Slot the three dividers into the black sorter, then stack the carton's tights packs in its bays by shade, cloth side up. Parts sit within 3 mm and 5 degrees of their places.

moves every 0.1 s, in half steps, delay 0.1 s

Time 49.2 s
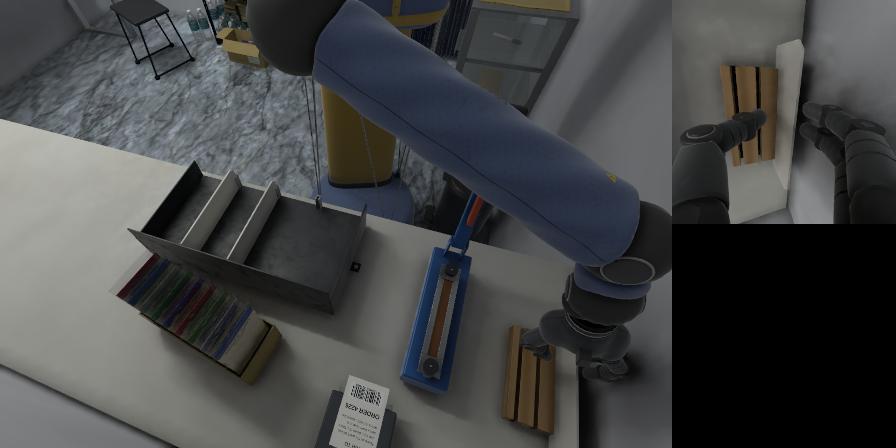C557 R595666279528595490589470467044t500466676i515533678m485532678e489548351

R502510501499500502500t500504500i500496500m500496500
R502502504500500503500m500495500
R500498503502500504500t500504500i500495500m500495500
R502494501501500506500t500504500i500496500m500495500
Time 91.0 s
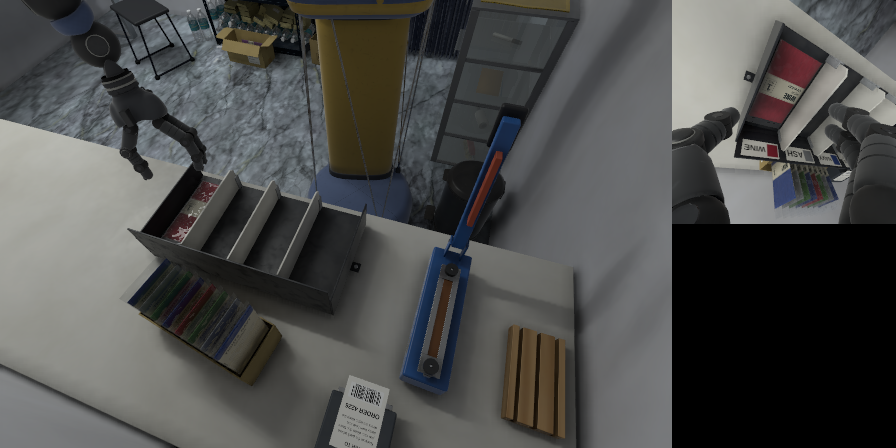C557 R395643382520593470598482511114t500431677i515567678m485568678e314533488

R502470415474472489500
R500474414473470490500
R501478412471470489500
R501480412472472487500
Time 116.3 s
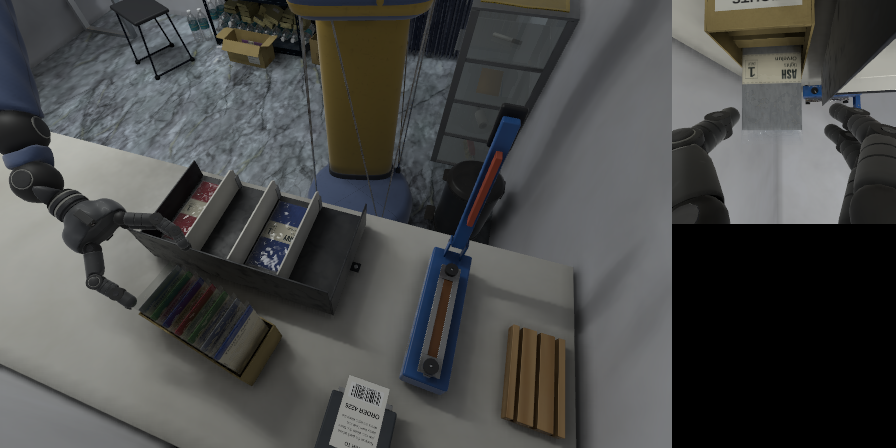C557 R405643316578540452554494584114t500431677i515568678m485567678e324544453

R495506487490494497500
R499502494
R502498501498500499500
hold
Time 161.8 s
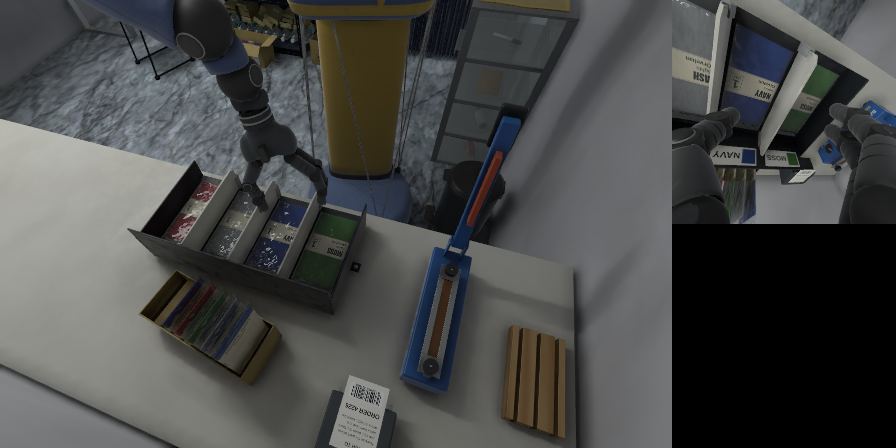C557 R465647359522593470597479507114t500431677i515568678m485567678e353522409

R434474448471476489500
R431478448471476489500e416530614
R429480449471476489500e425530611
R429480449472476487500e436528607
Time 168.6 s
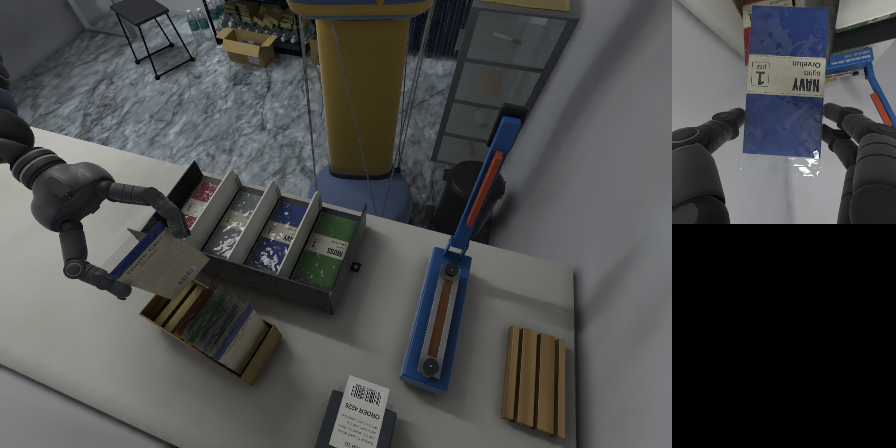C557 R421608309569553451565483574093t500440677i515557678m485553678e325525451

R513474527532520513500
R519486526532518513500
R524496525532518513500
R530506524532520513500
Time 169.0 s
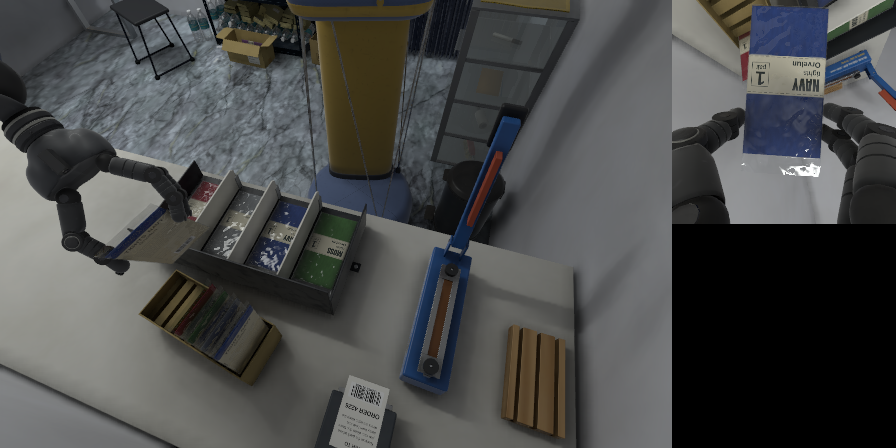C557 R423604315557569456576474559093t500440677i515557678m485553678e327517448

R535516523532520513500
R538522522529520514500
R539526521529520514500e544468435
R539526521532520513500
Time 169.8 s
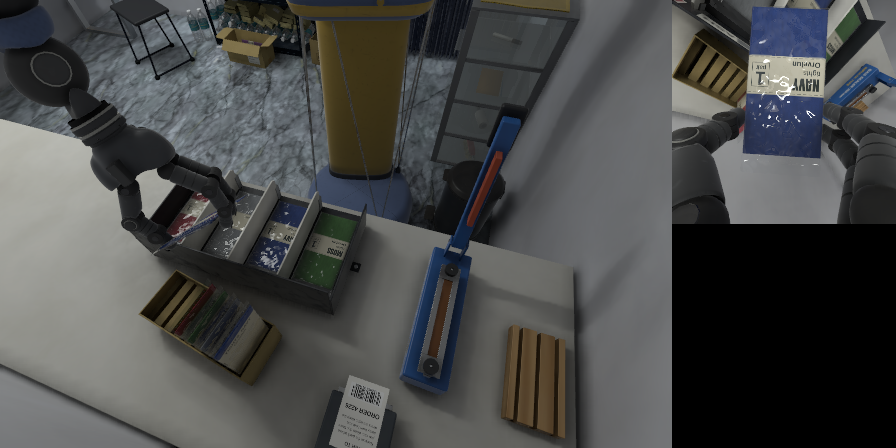C557 R437615323534592479593470520093t500440677i515557678m485553678e345506422

R542538518531520512500
R544540514531520512500
R546546515532520513500e583504419
R546546511531520515500e587508420
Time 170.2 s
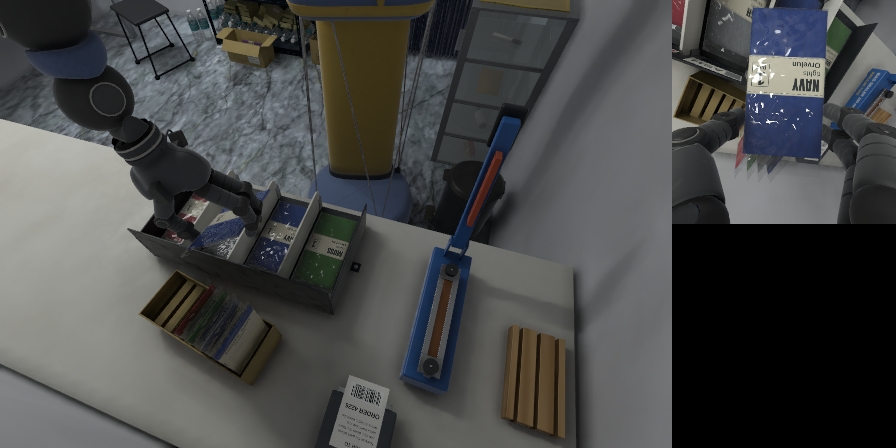C557 R445624327524597495597476500092t500440677i515558678m485553678e359506407

R546550511529520514500e585516426
R546552511529520514500e586532429
R546550511529520514500e589536431
R546550511529520514500e587540437
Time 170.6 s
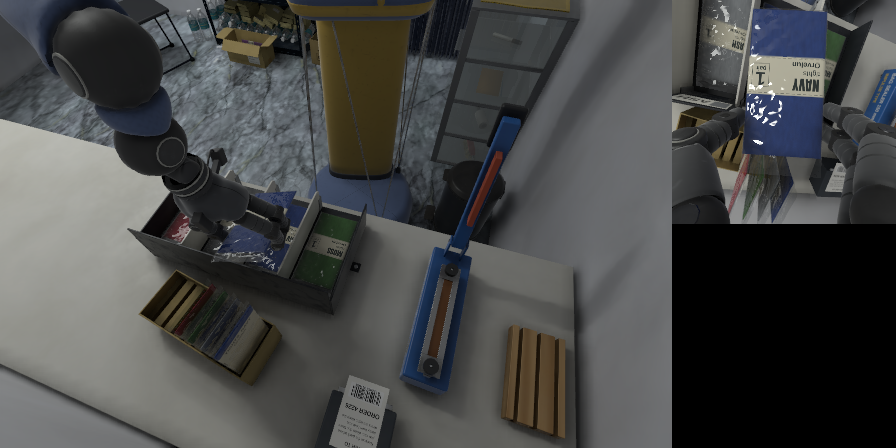C557 R454635329516598514597487481092t500440677i515558678m485553678e377510392

R542546510526518511500e584538445
R536538508522516511500
R525526506514510508500
R515514503509506504500
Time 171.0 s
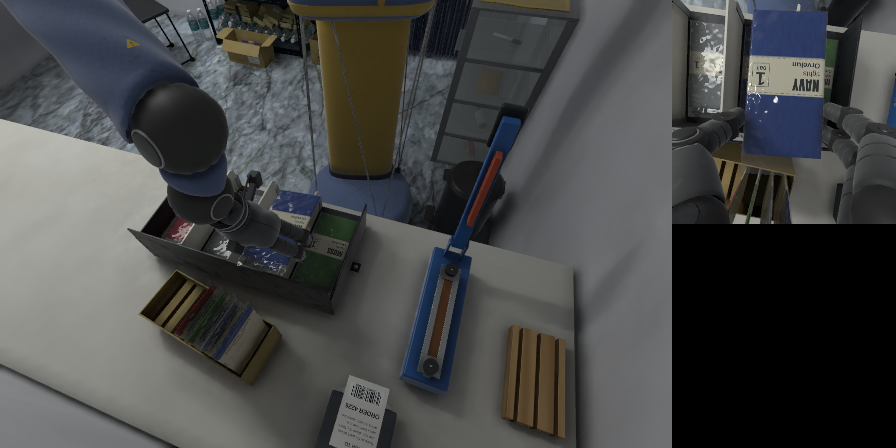C557 R462645331511595530595499468092t500440677i515558678m485553678e391517382

R508504503
hold
hold
hold
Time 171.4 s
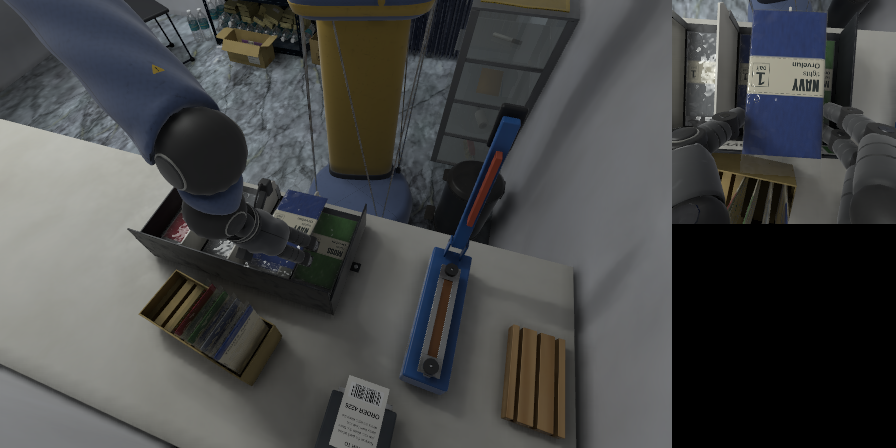C557 R463646331511594533594501466092t500440677i515558678m485553678e392518381

R503502502
R502510504
R500520503499500502500
R500526503
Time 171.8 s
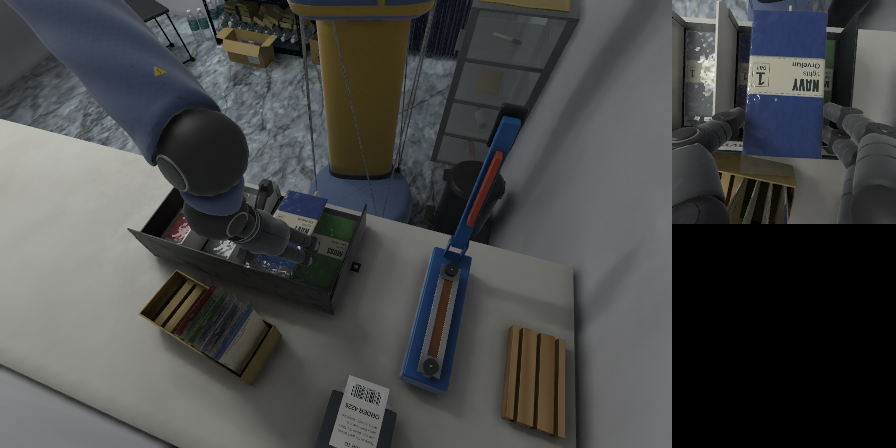C557 R463648331511594533594501466092t500440677i515558678m485553678e393519381

R502526504499502502500
R502522504
R503514502
R503506502t500508500i500492500m500497500
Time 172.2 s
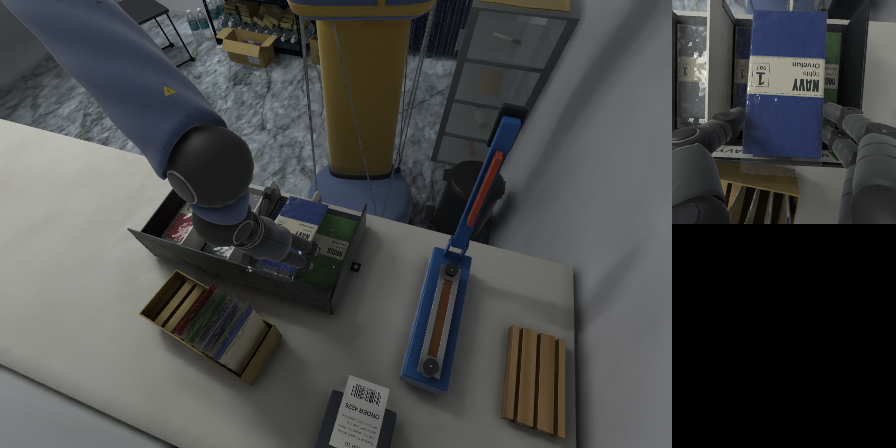C557 R463653331510594532594502465092t500440677i515558678m485553678e393522381

Rt500503500i500497500m500499500
R502498501t500499500i500501500m500501500
Rt500498500i500502500m500503500
Rt500497500i500503500m500504500
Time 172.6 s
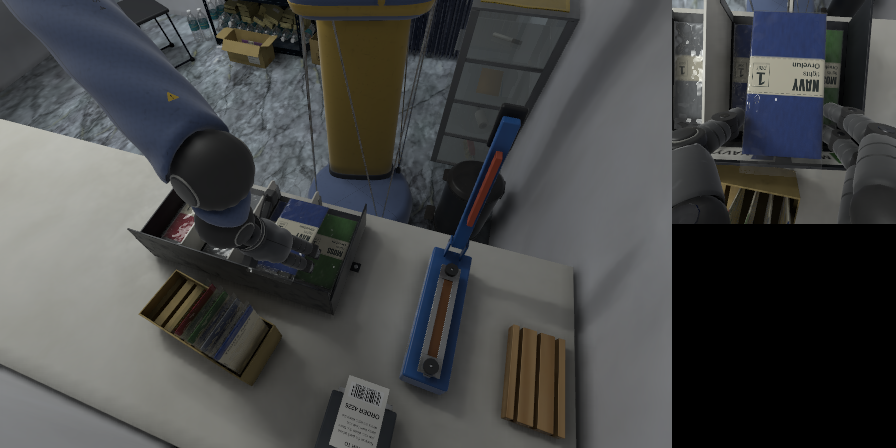C557 R463654331510594532594502465095t500439677i515559678m485554678e393523380

Rt500496500i500504500m500505500
Rt500491500i500509500m500513500
Rt500494500i500507500
hold
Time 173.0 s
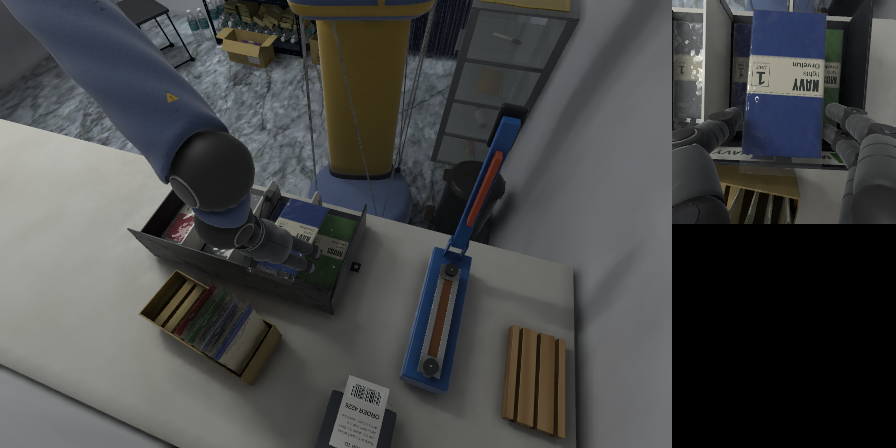C557 R463654331510594532594502465111t500431677i515566678m485564678e393523380

hold
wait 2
R502496504
R504490505
R504482508
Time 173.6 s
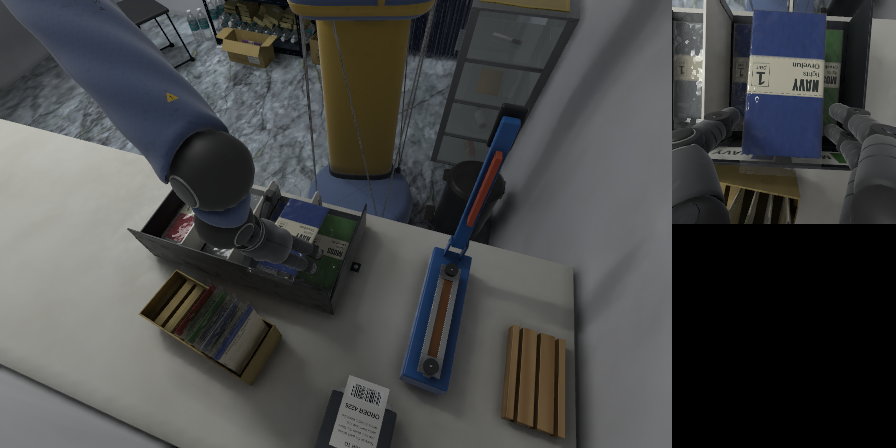C557 R463654331510594532594502465114t500431677i515567678m485567678e393523381

R507470515497500500500
R508462523495498504500e490474507
R513470534487498505500e478474514
R518484543477500508500e470480518
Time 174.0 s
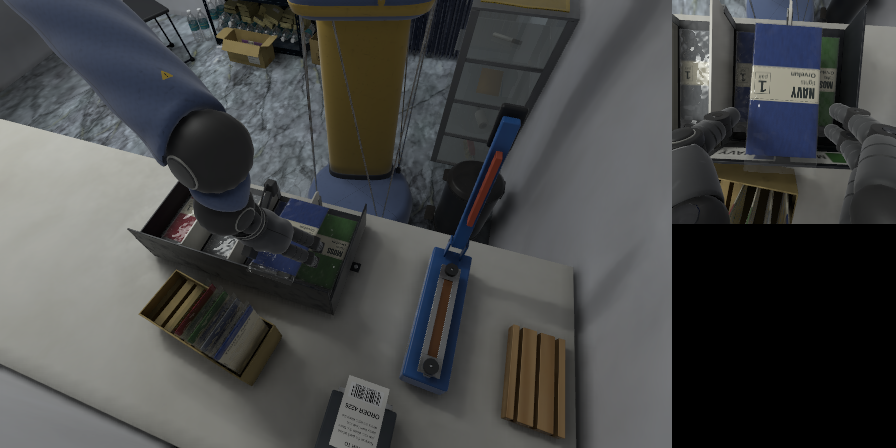C557 R464648334508595529594502466114t500431677i515567678m485567678e389518383

R521498552467500511500
R525504557463500513500
R527506559465498512500
R525506557466498510500
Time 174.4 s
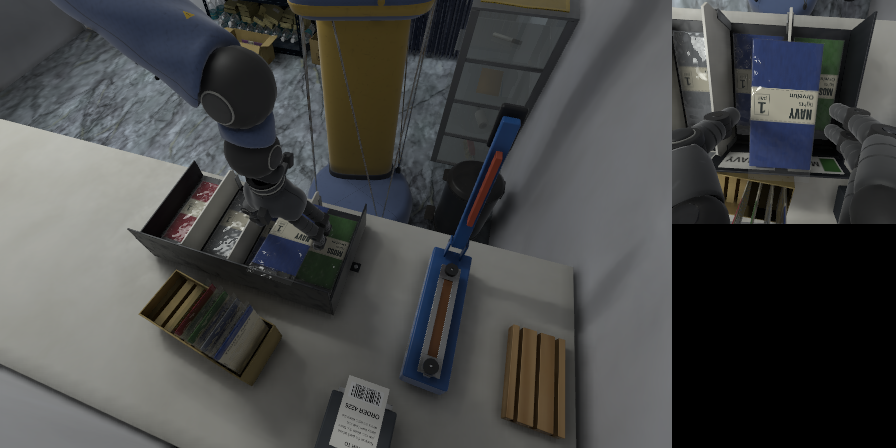C557 R468648343501600510594502466114t500431677i515567678m485567678e384515386

R524510556473500507500e504500498
R522512558484500506500e509502494
R519512553493500503500e509508494
R516512546
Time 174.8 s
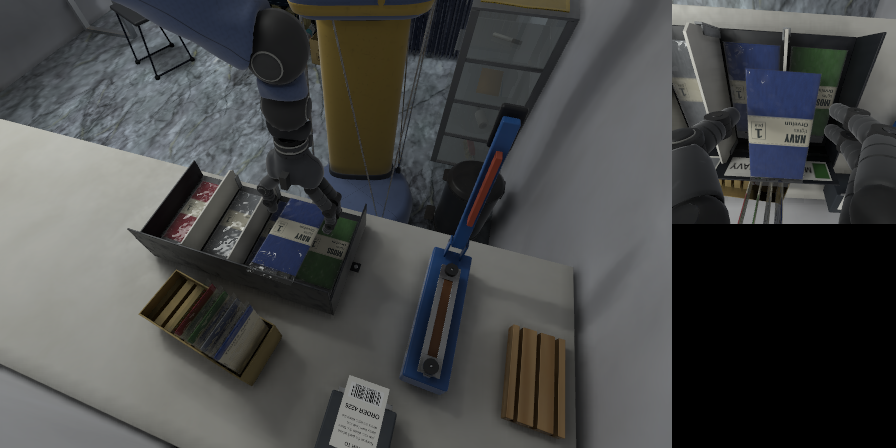C557 R473651355495599490594501466114t500431677i515567678m485567678e386515385

R512506531
R509504521
hold
R504498505
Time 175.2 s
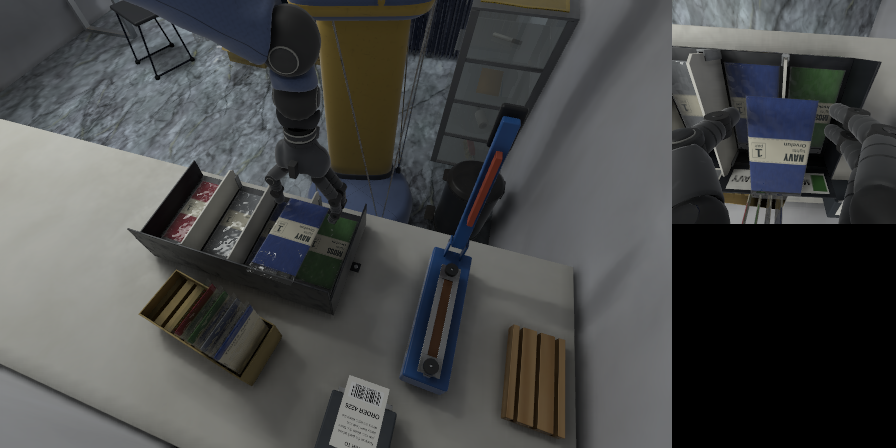C557 R475653361495599489594501466114t500431677i515567678m485567678e387516385

hold
hold
R502502501
R499506502
R499510502500502500500
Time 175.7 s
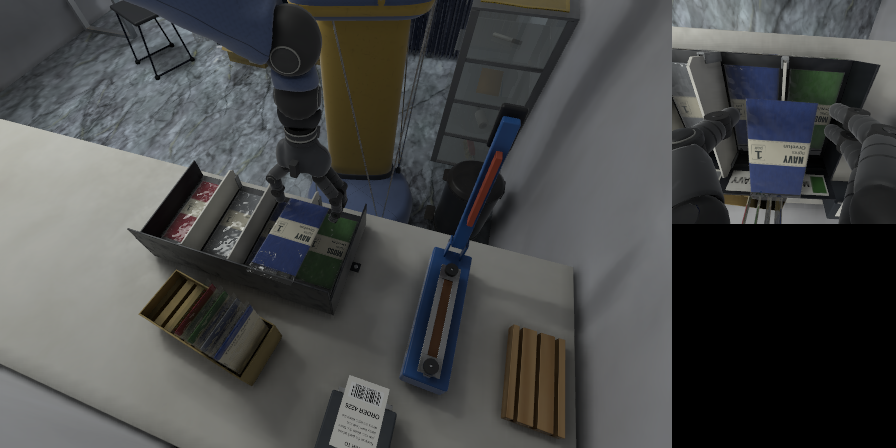C557 R475654361495599490594501466114t500431677i515567678m485567678e387517384

R499510502
R500508503498502499500
R502504501
hold
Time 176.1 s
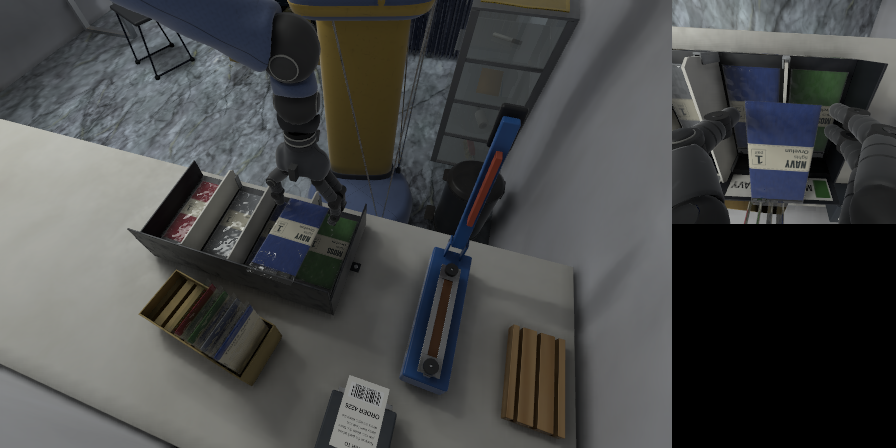C557 R474656361495599489594501465114t500431677i515567678m485567678e386519385

hold
Rt500505500i500495500m500496500
Rt500513500i500487500m500488500
Ri500487500m500488500
Ri500487500m500488500
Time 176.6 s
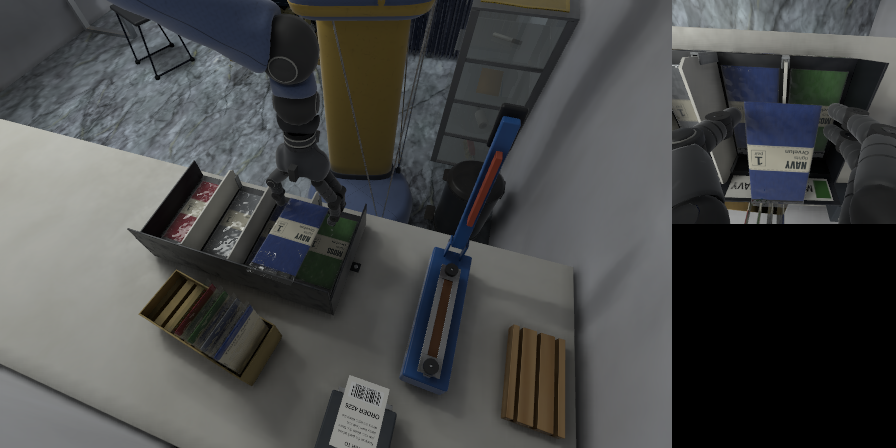C557 R474656361495599489594501465100t500438677i515560678m485561678e386519385

Rt500495500i500498500m500500501
Rt500500501i500496500m500498500
Rt500506500i500495500m500496500
Rt500509501m500494500
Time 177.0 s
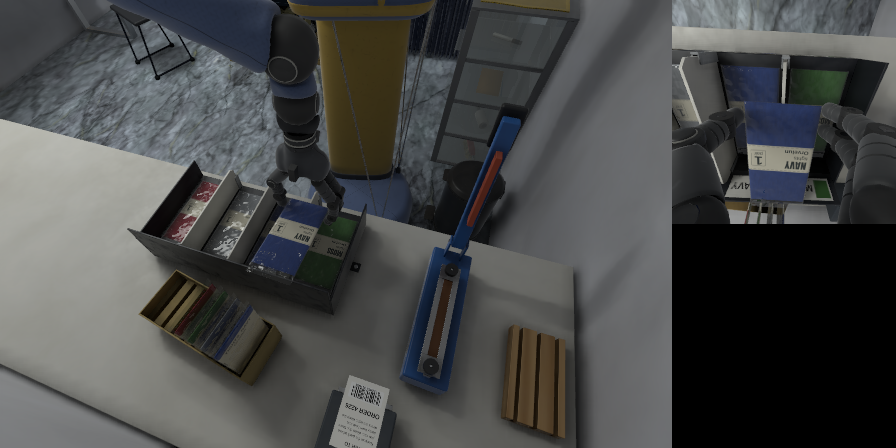C557 R474656361495599489594501465098t500437677i515557678m485558678e386519385

Rt500512500i500491501m500491500
Rm500490500
Ri500490500
hold
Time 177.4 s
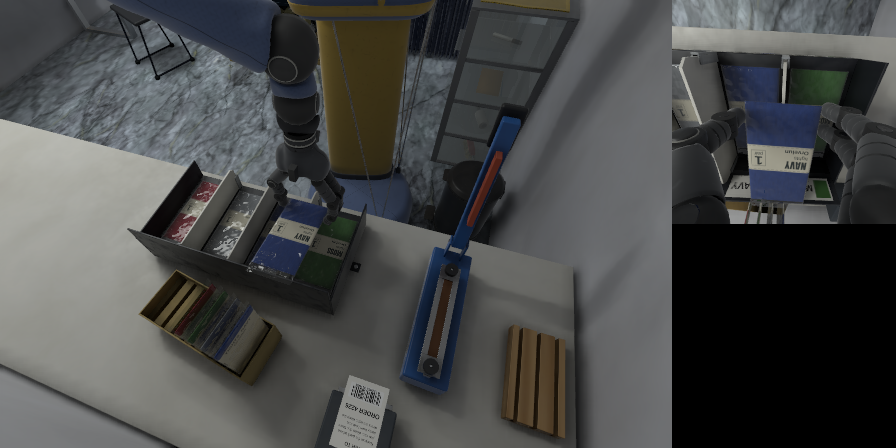C557 R474656361495599489594501465095t500438677i515556678m485556678e386519385

hold
hold
hold
R500500503
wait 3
R503498502
R503494502
R504488505
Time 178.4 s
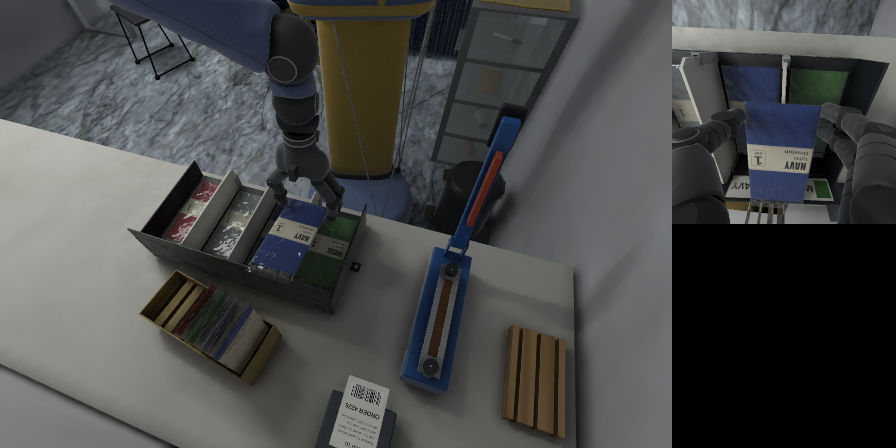C557 R474656361495599489594501465095t500438677i515556678m485556678e386519385

R503480510
R500476517502500501500
R496476529503500500500e489484509
R484482553506498499500e470488518
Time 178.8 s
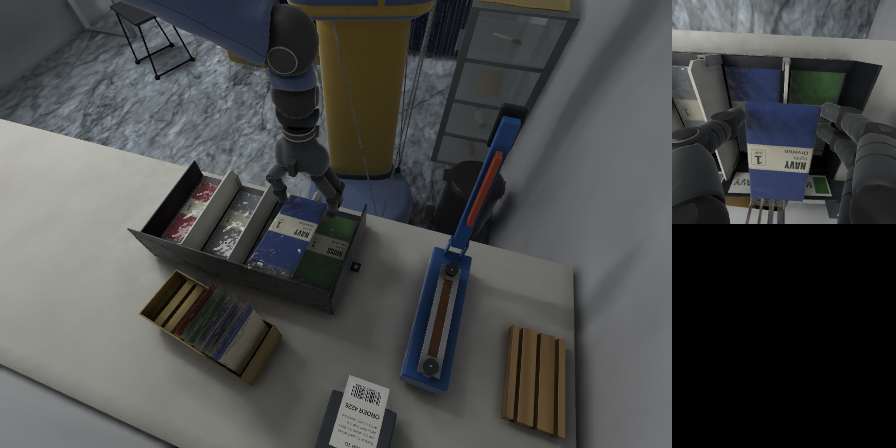C557 R474652363495599490593501465095t500438677i515556678m485556678e385516386

R475488573508496499500e458498524
R471496588510496497500e449506530
R477500590510498497500e457510526
R490506582e472516515
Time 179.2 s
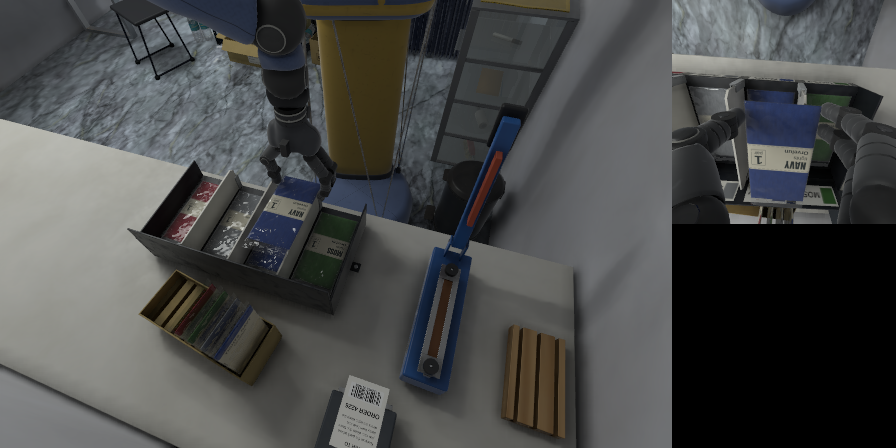C557 R469651379497600495594501467095t500438677i515556678m485556678e376516391

R507512566e493520500
R513528547503498500500e505528494
R512542528
R505560511502500501500
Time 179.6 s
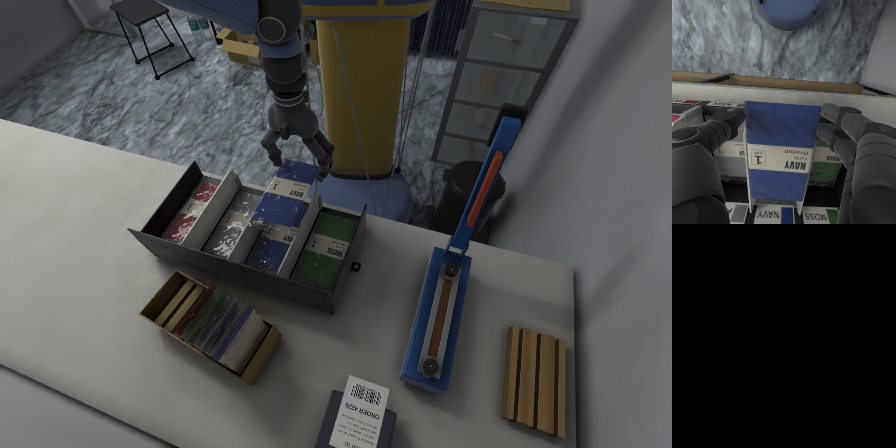C557 R470654390498600497595501467095t500438677i515556678m485556678e377519390

R498566499
R499560494e497548500
R499548494e497534500
R501532498
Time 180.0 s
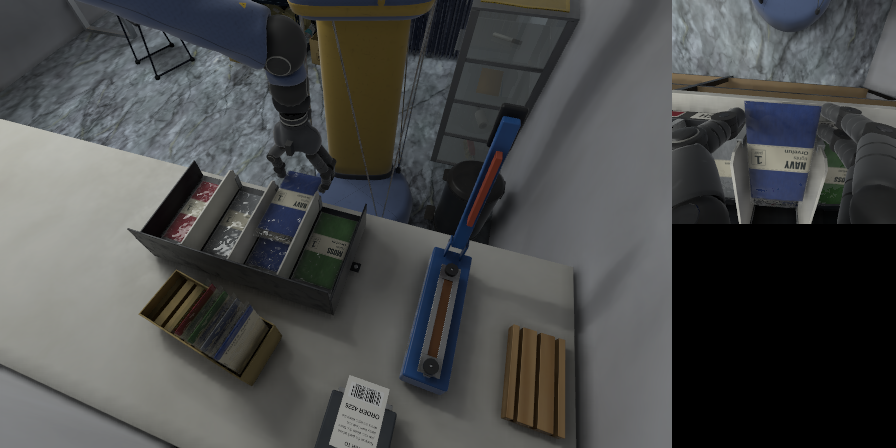C557 R469669390498600498595501467095t500438677i515556678m485556678e379531388

R503514500
R502510504
hold
hold
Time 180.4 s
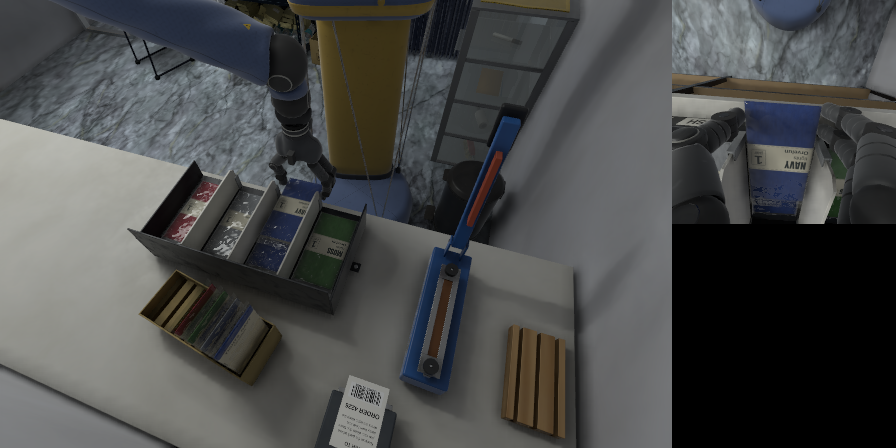C557 R469672390498600498595502467095t500438677i515556678m485556678e379532388

hold
R503500500
R502504497501500498500
R500504497
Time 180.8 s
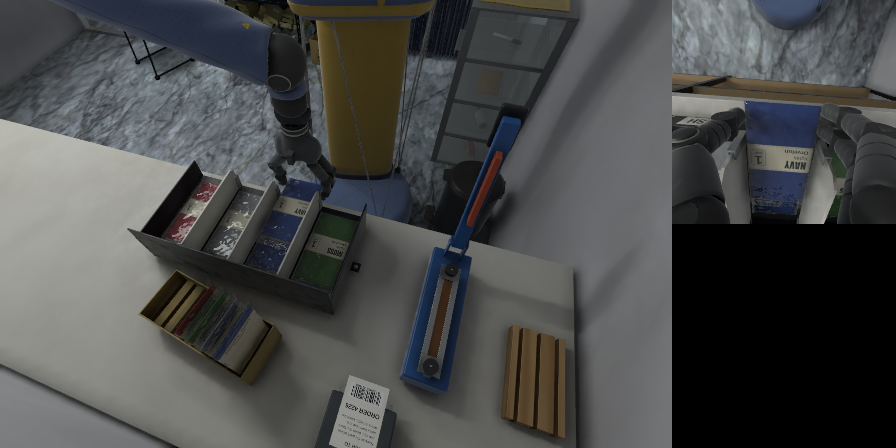C557 R469673390498600498595501467095t500438677i515556678m485556678e379533388

R498504496503500500500t500508500i500494500m500494500
Rt500503500i500498500m500498500
Rt500499500i500501500m500501500
Rt500498500i500502500m500502500
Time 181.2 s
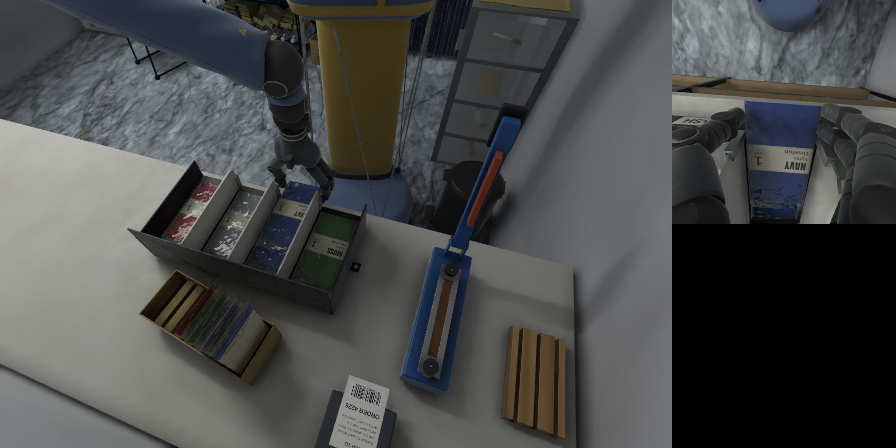C557 R469674389499600499595501467096t500437677i515556678m485556678e378533388

Rt500497500i500503500m500504500
Rt500496500i500504500m500505500
Rt500492500i500510500m500510500
Rt500496500m500508500
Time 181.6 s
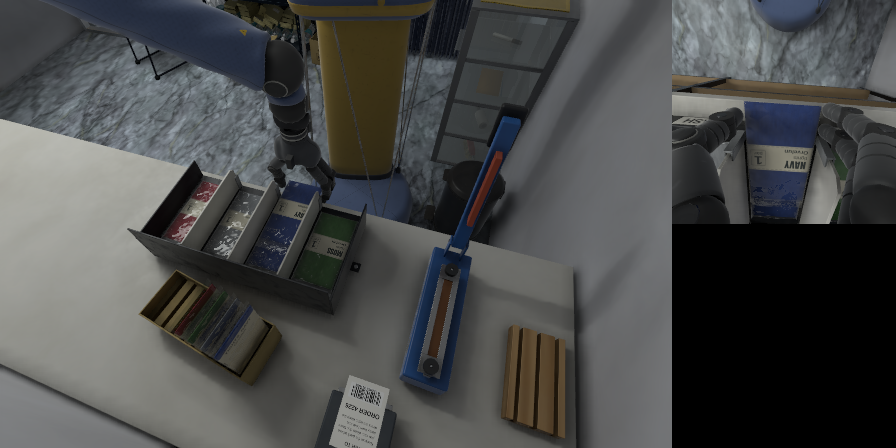C557 R469674389498600499595501467102t500435677i515559678m485560678e378533388

hold
hold
hold
hold
hold
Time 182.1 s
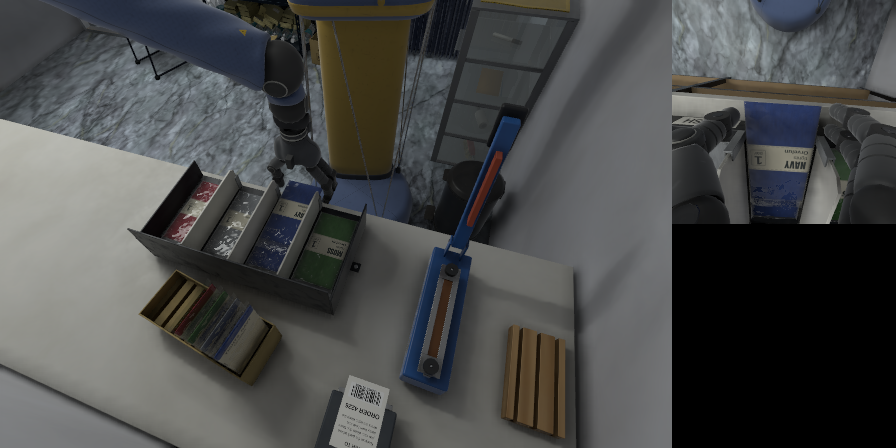C557 R469674389499600499595501467114t500431677i515567678m485567678e378533388

hold
R506496512
R510496527
R518496550
R521494567500502500500e510512493
R504494574e496510502
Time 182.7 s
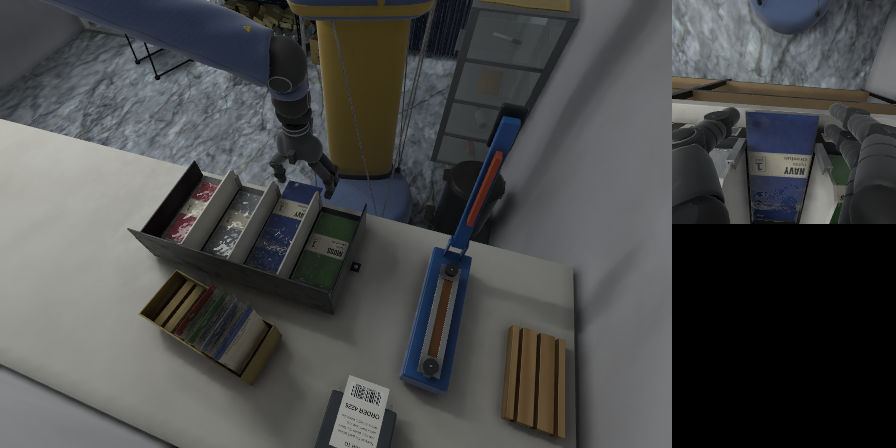C557 R471673396499600499595501467114t500431677i515567678m485567678e380535387

R477494570500502500500e468506517
R443496555e432504543
R422496533e410498561
R438496504e421496554
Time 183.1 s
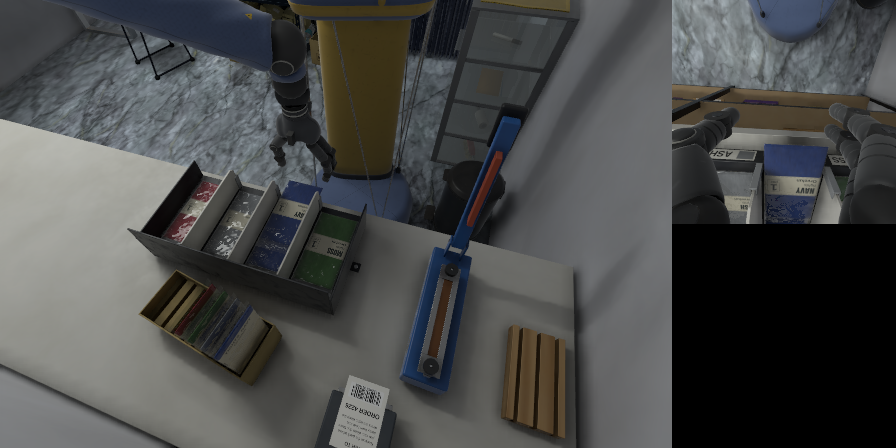C557 R464673408499600499594501466114t500431677i515567678m485567678e370535394

R464500484e441510541
R483498468500500500500e454522536
R488500465e465518529
R488498465
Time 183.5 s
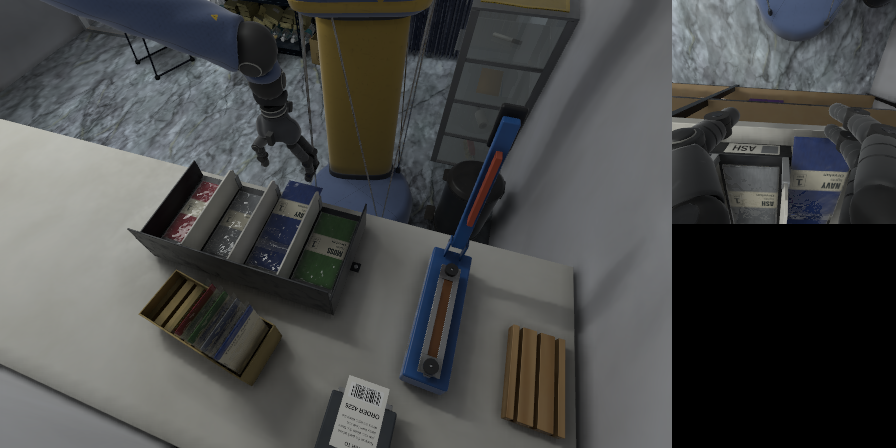C557 R456673405500600499594500466114t500431677i515567678m485567678e361539401

R488494462
R490498463
R490498463
R490498466
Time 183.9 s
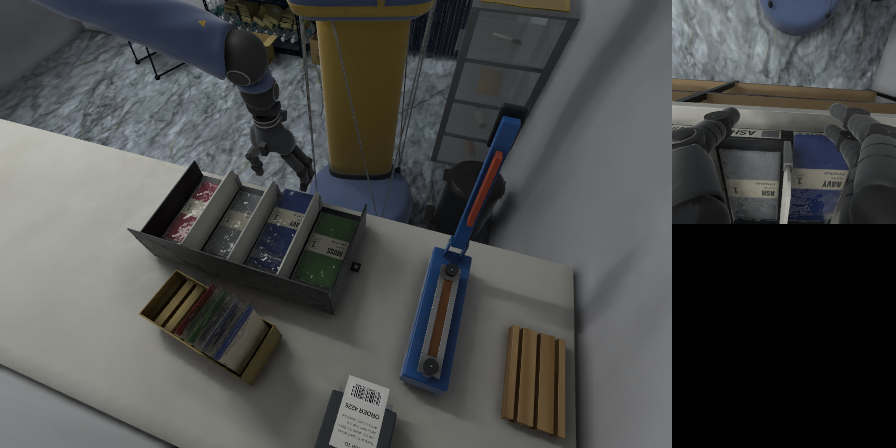C557 R453673398499600499594500466114t500431677i515567678m485567678e359537403

R490498466
R493498473
R496498482
R499496492
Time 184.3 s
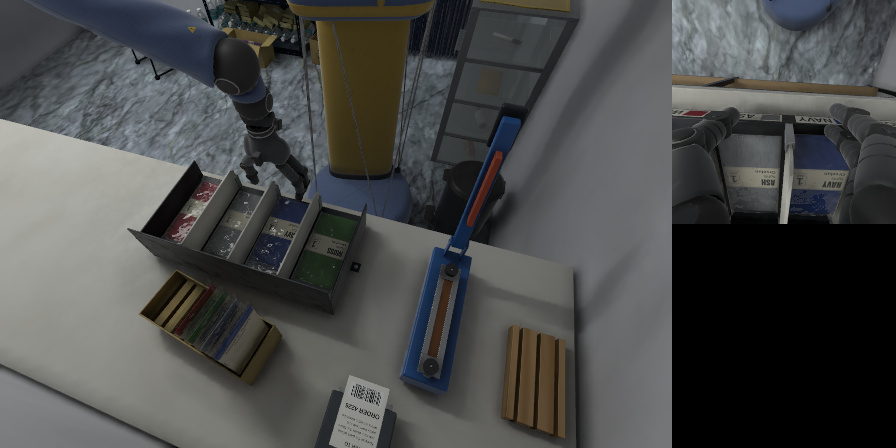C557 R451673390499600499594500466114t500431677i515567678m485567678e358537404

R501496498
hold
hold
R502492504
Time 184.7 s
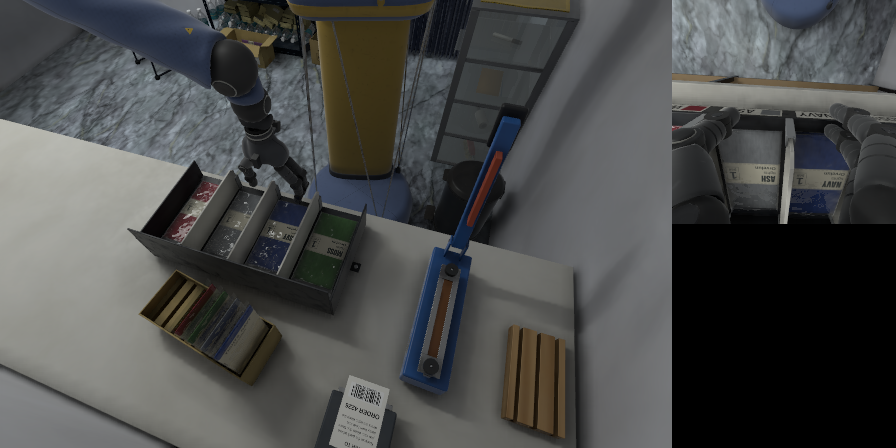C557 R450673389499600499594500466114t500431677i515567678m485567678e358536404

R504486505
R504476508e496480502
R505466511e496474502
R506456509498498499500
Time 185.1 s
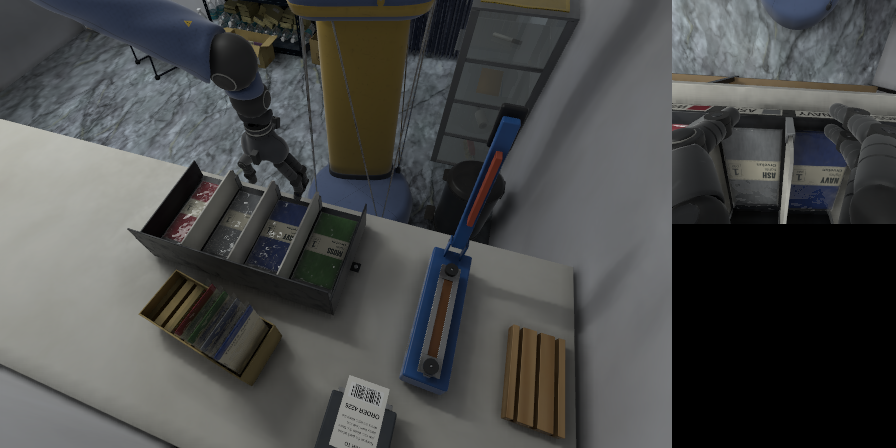C557 R451669390499600499594500466114t500431677i515567678m485567678e358533404

R504452505497496498500
R497452493491490496500
R492454477486484495500
R485454462481480492500
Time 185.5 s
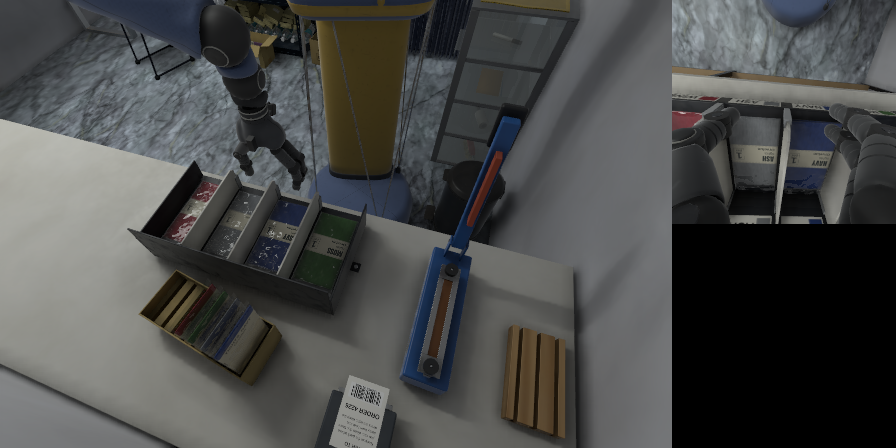C557 R450660389502600494596497471114t500431677i515567678m485567678e355529407

R483456451477476488500
R481458447474474489500e427498585
R480460446474474489500e432502584
R481464444474474489500e434508588
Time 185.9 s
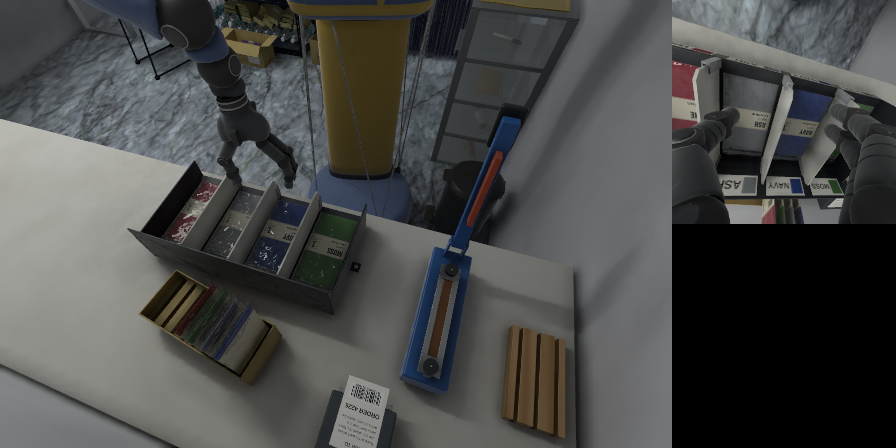C557 R447652379511597479599486490114t500431677i515568678m485567678e343526420

R480468442472474487500e435516594
R481468437472474487500
R478472435472474487500
R478476435472474487500
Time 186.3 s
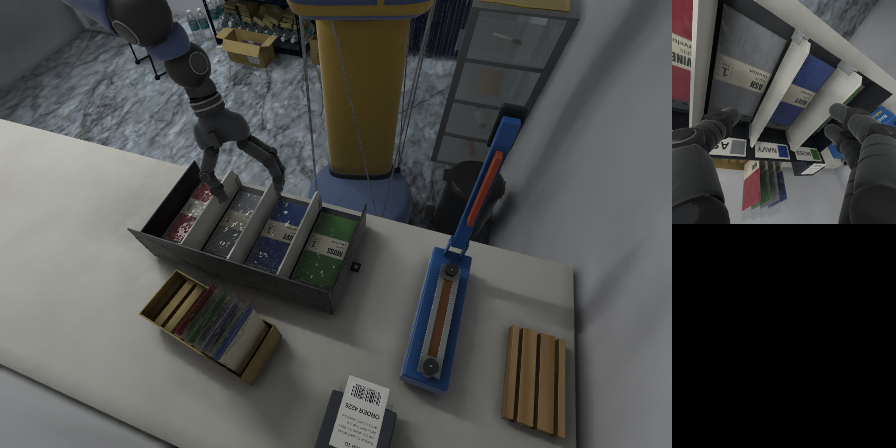C557 R442645364526590464596478515114t500431677i515568678m485567678e329529441

R476480431472476487500
R477482429472476487500e468522561
R476484426472474487500e477518552
R476482426472474487500e481520543
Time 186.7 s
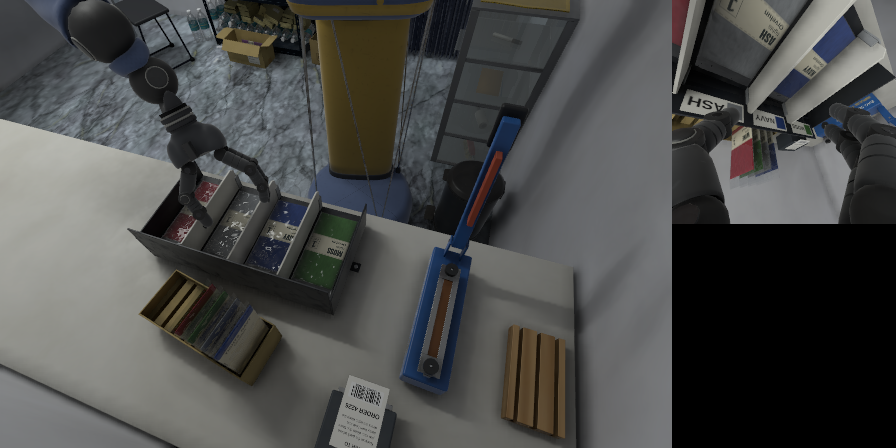C557 R436641349540579454590476536114t500431677i515568678m485567678e324533452

R475486428469474488500
R475490428469474488500
R477496429472476487500
R478500428472476487500e505524489
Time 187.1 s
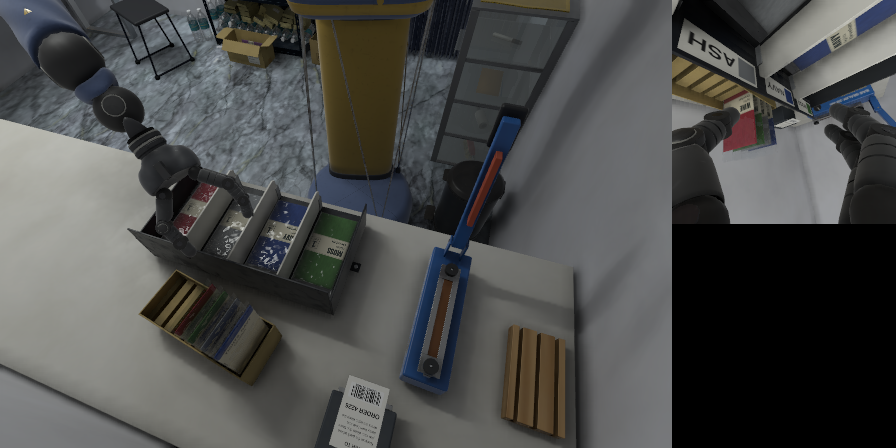C557 R432638335553567449581478555114t500431677i515568678m485567678e322536456

R480506429471474489500e510526480
R480512429471474489500e515530469
R480516432471476489500e520536462
R480520432471476489500e524542456
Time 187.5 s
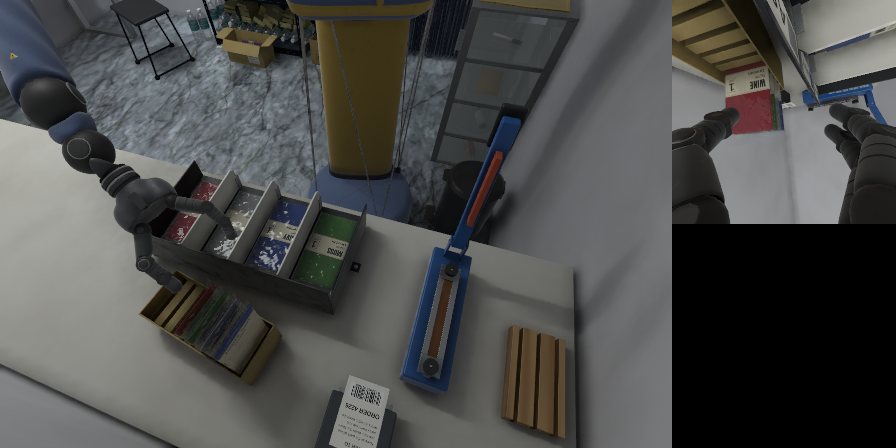C557 R426640318569551449565486574114t500431677i515568678m485567678e325543450

R482522433473476490500e530544448
R483522438475480490500e533548447
R486516448479484492500
R490512466484488496500
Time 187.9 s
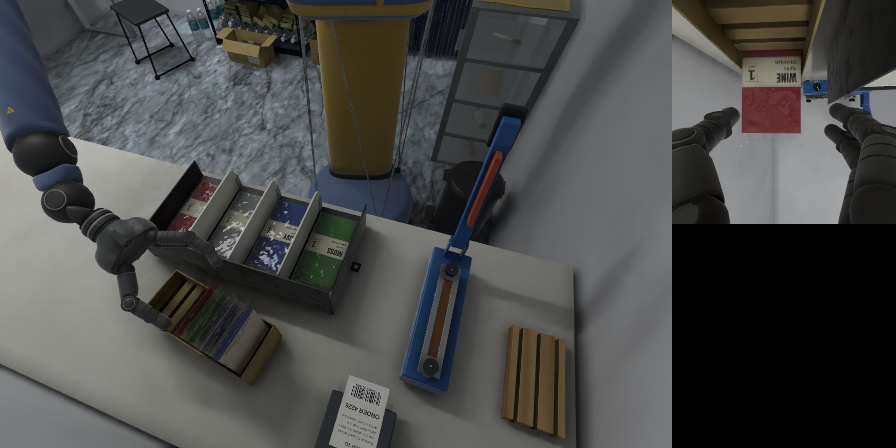C557 R422645305580537453552497585114t500431677i515568678m485567678e331550440

R497506480490492497500
hold
hold
hold
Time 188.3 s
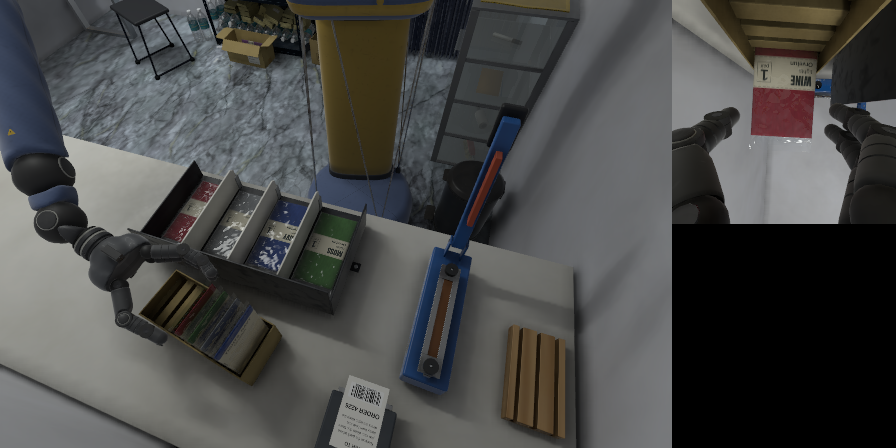C557 R421646302582534454549500587114t500431677i515568678m485567678e333553437

hold
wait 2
R503496500
hold
hold
